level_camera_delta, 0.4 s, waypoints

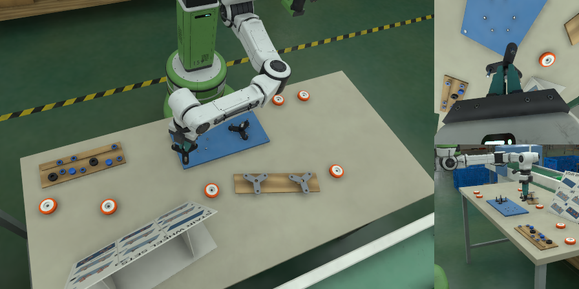R -38 901 545, 0 100 -1, 89 -1 -46, 11. Base. Camera 1041, 7 85 52, 100 -8 0

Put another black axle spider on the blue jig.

R544529580502472501490 B500500500
